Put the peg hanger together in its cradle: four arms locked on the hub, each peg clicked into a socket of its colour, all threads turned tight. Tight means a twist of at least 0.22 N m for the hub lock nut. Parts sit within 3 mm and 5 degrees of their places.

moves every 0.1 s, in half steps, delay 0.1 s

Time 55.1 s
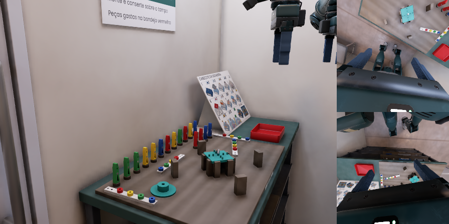C513 R629511452501600500474500403110e656469520 L573507417500600501526500597110e598450345

hold
B501501501
B504505504
B509511507
B514517511
B517522515
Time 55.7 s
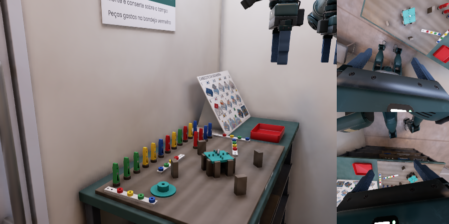C513 R625511450500600500476500403110e653469518 L570507413499600500524500597110e596450343

B520526518
B523529520
B525532522
B527535523
B528536524
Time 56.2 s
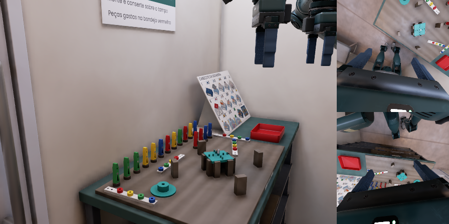C513 R605511433501600500483500401110e629469505 L553507392500600500517500599110e585450326

B528536525
B528536525
B527535523
B526533522
B523530520
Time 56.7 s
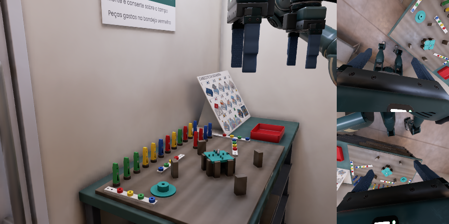C513 R582511411501600500492500400110e600469484 L534507365500600501508499600110e572450302

B520526518
B517522515
B514517512
B510512508
B505506504
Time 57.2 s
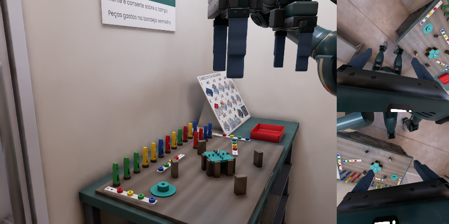C513 R569511395501600500498500400110e581469468 L524507347500600501502499600110e565450285

hold
hold
hold
hold
hold
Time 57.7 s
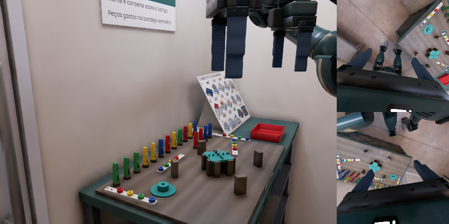C513 R569511395501600500498500400110e579469467 L523507346500600500501500600110e564450283

hold
hold
R487508509500506500460
R473518521500512500460
R453534539500522500460
R441548556500534500460
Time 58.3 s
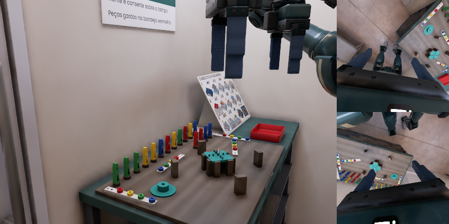C513 R566512397501600500494500400098e579472468 L523507346500600501501499600110e564450283

R444560570500542500460
R455566579500546502460
R474570586500550502464e559560547
R492572590502550502500
R504572589502550502500
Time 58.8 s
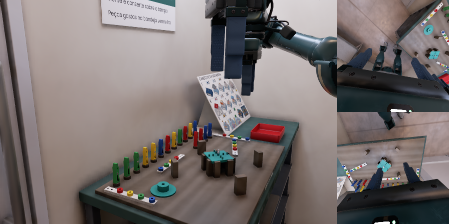C513 R554529416501600499456500410053e588487480 L523507346500600501501499600110e564450283

R512574590500550500500
R516574590500550500500
R516572588502550500500
R516570586502550500500
R516572588502550500500
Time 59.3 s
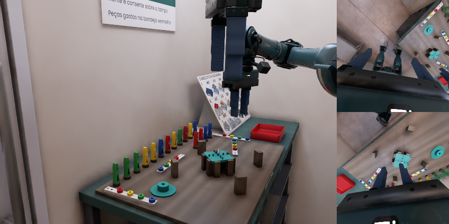C513 R557549440501600499420500441035e612506488 L523507346500600500501500600110e564449283

R516572588502550502500e576544491
R516572588500550502500e570538488
R516572586500550500500e558526489
R518572587502550500500e548518487
R516568584502548500500e540516488
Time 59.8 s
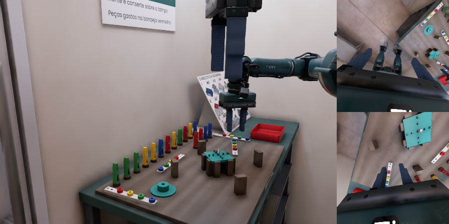C513 R561569464500600499401500485035e632517486 L523507346500600501501499600110e564450283

R513562578502544502500
R509548557500532500500
R506528535500520500500
R502512516
hold
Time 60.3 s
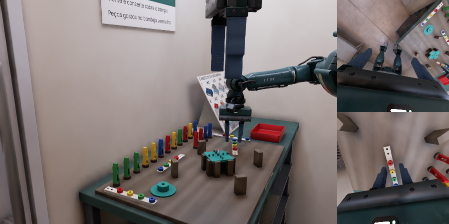C513 R565584481500600499402500520035e638519484 L523507346500600500501500600110e564449283

R500500500
hold
R500502500
R506510497
R511520493
R507528493
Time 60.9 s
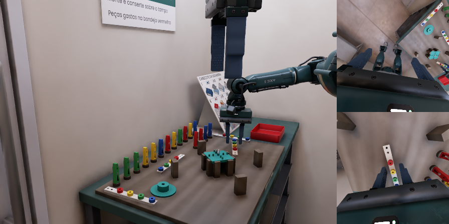C513 R566586481500600500402500520035e639519484 L523507346500600500501500600110e564449283

R502532496e500504500
R500528500
R500518500
hold
R500502500
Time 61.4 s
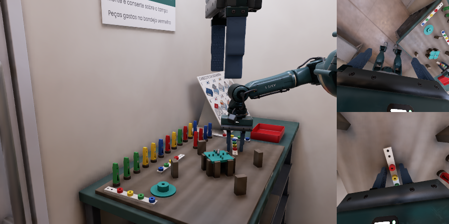C513 R566593480500600500402500521035e638519484 L523507346500600500501500600110e564449283

R500500500500502502465
hold
R500500500500500500500
hold
hold
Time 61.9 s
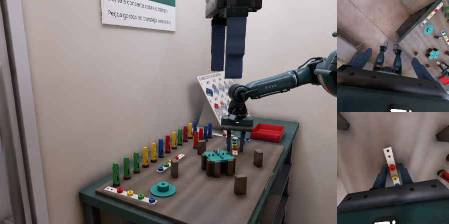C513 R566593480499600500402500521030e639519484 L523507346500600500501500600110e564449283

hold
hold
hold
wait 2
R500484500
R496466496500498500500
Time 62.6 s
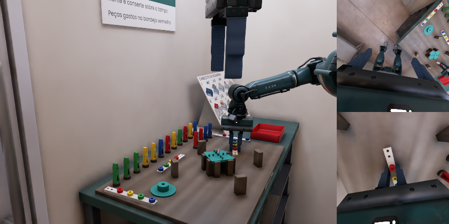C513 R566592480500600500402500521017e638519484 L523507346500600500501500600110e564449283

R480452480500490500500
R460444463502482500500
R442448447502474500500
R429456435500470500500
R425462431500468498500
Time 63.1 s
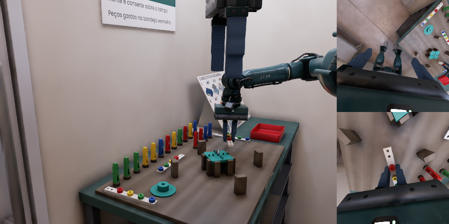C513 R557579471499600501400499505017e631516486 L523507346500600500501500600110e564449283

R425466433500468500500
R433478438500470500500
R446492447500474500500
R467508470500486502500
R489520491500496502500
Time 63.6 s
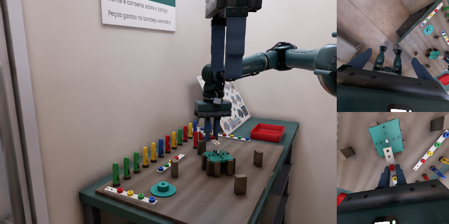C513 R539573455500600501402500478017e606506487 L523507346500600500501500600110e564449283

hold
R502504502
hold
hold
R502502502
R502506502498500498500
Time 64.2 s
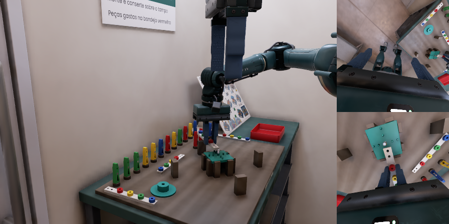C513 R539576455499600501402499478017e604506487 L523507346500600500501500600110e564449283

R504510504
R502510502
R500510500500498500500
R500508500
R500508500
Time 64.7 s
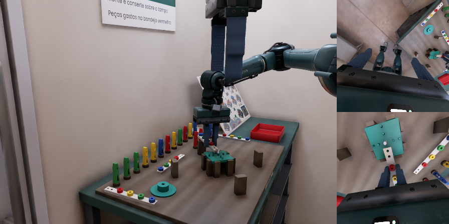C513 R539578456500600500403500477017e604506487 L523507346500600500501500600110e564449283

R500508500
R500506500
hold
R500502500
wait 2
R500502500500500500514
